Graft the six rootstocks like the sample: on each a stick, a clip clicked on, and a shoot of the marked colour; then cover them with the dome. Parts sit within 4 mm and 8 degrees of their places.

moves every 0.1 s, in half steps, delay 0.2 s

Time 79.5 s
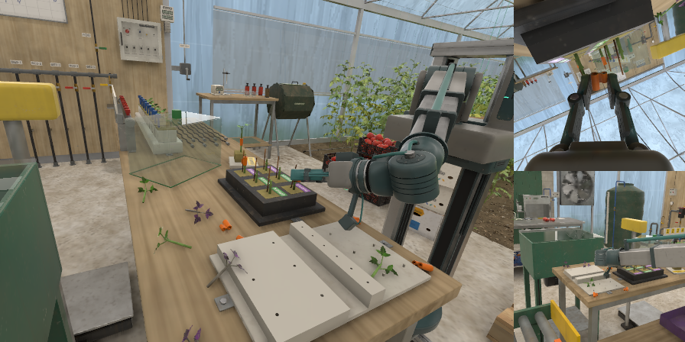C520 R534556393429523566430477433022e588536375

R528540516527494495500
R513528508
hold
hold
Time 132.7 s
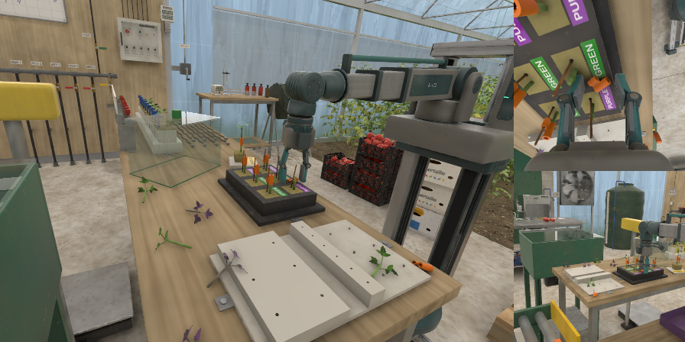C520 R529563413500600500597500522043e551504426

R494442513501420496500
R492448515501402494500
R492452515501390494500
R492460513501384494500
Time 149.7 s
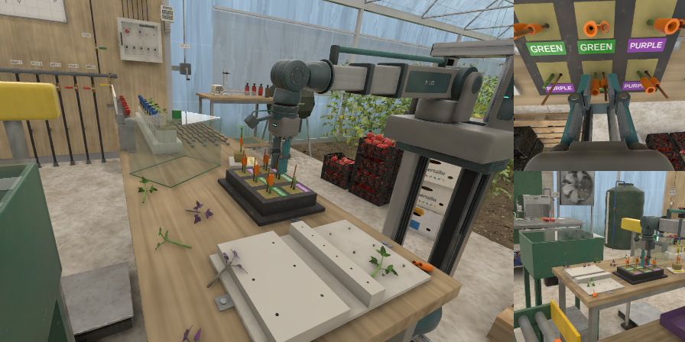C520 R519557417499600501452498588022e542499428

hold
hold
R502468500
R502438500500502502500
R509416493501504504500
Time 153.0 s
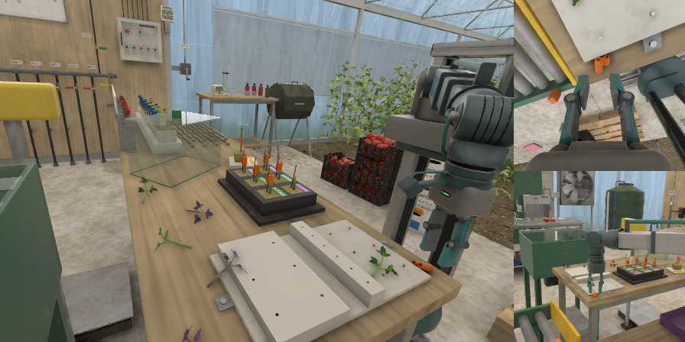C520 R585569346500600500487500599025e597510368

R500526500
R500516500
hold
hold
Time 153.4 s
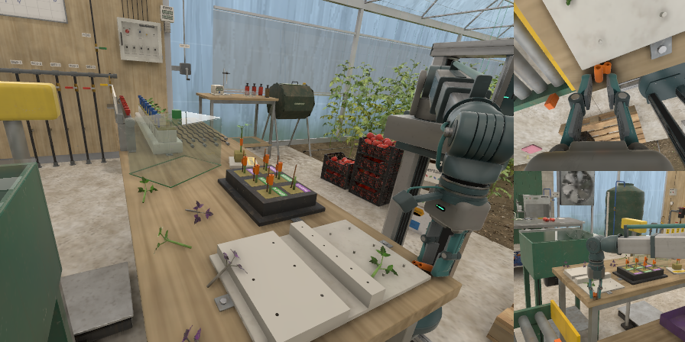C520 R585574346500600500487500599021e597513368

R500500500500500498488
R500500500
hold
hold
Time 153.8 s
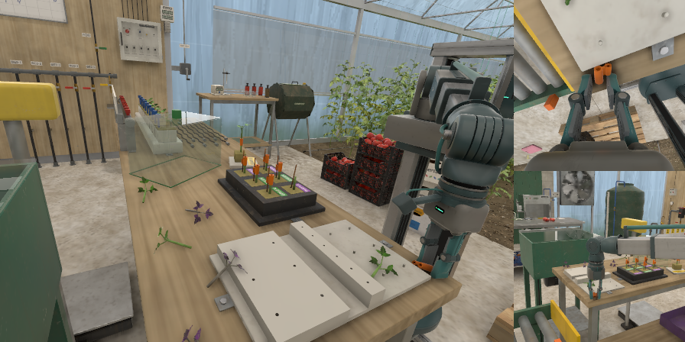C520 R585574346500600500487500599020e597514368

hold
hold
R500500500500500500497
R500500500500500500506
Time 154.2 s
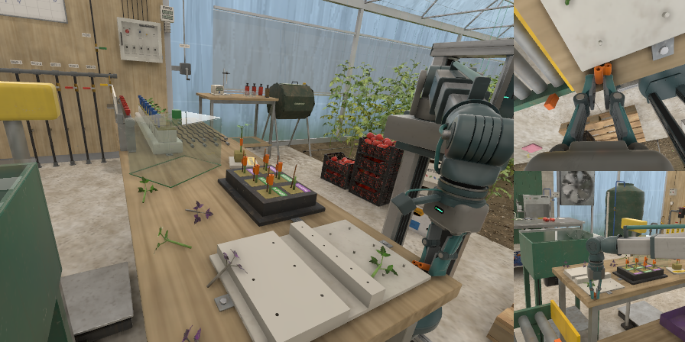C520 R585574346501600500487500599011e597514368

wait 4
R490480513500494500500
R476460527500484502500
R457450553500472502500
R440452575500460500500
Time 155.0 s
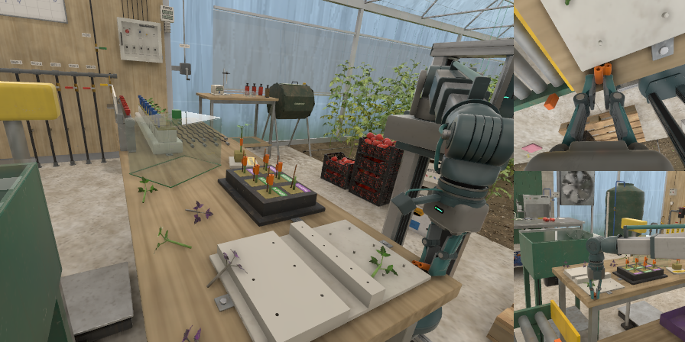C520 R584573347501600500485500599011e596512370

R421462599502448500500
R409470613502440500500
R402474623502434500500
R401478627500432500500
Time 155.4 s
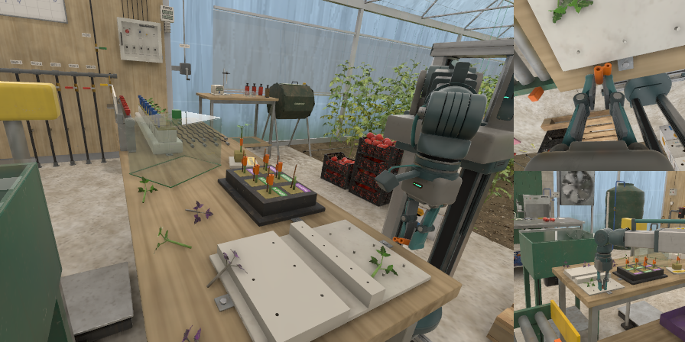C520 R574566359500600500464500593011e587506382

R399478628500432500500
R399480628500432502500
R402482625502434502500
R406486619502436502500
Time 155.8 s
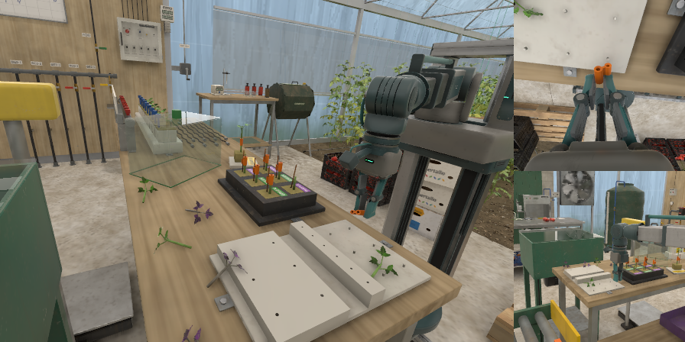C520 R558562379501600500433501574011e573503399

R418494603502446502500
R435502583502456500500
R457512555500470500500
R474520531500482500500
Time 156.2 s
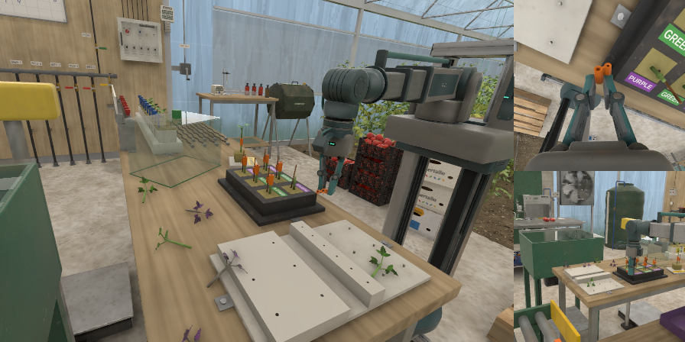C520 R545560395500600500414500550011e564502411

R488518515
hold
hold
hold
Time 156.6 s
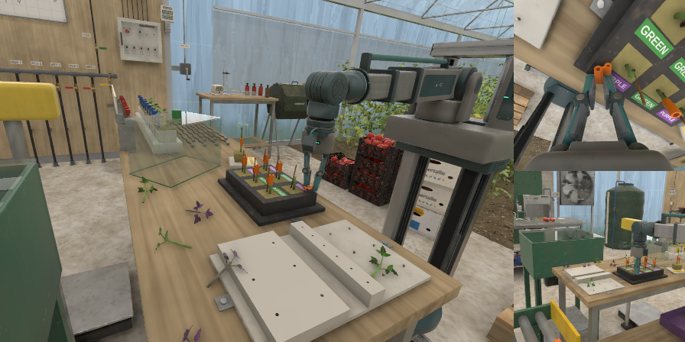C520 R539562402500600500408500538011e559504417

hold
R500500500500500500510
hold
hold
hold
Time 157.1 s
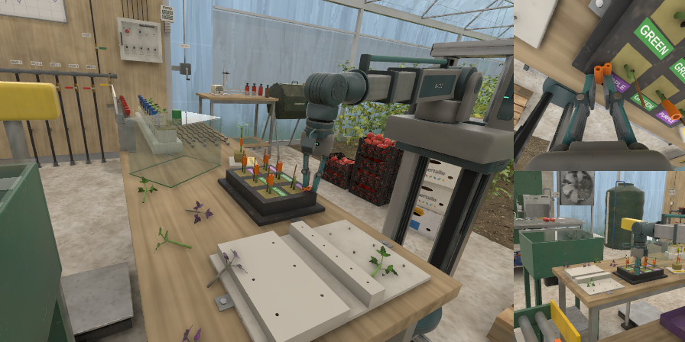C520 R539563402500600500408500538015e559504417

hold
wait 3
R500478500500492502500
R500460502498484502509
R500452502496474501500
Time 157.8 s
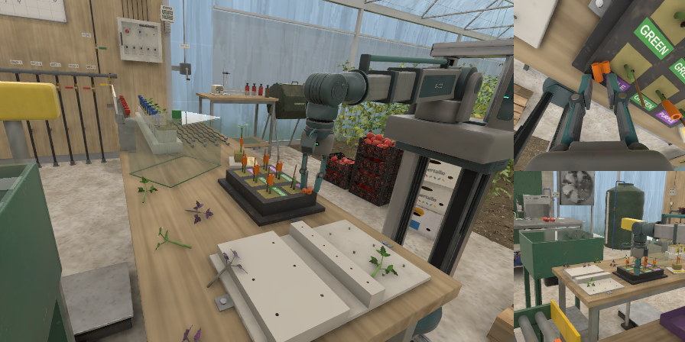C520 R539562402500600500407500537021e559504417

R499458504496468501500
R500474502496474501500
hold
hold
